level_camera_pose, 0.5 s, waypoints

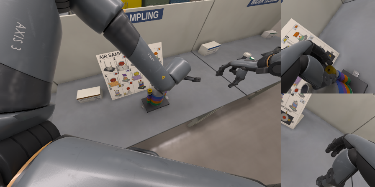R 434 347 340, 0 100 1, -17 -1 98, 65, tips 17 6 123, 27 88 125, 6 88 125, -13 41 67. L 157 414 361, 0 100 1, -11 1 -99, 22, tips 19 -27 123, 25 -67 125, 6 -63 124, -14 -43 57. Base. Camera 585, 0 81 58, 100 0 0
R609587335500600501483499598065t500500500i500500500m500500500r500500500 L539603340500600501489501401022t500500500i500500500m500500500r500500500 B500500500

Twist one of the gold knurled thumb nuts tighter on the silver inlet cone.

R609587335500600501482499598066r500500499 L540603340500600501546501411035t498506501i500495500m500491501r500502508 B500500499
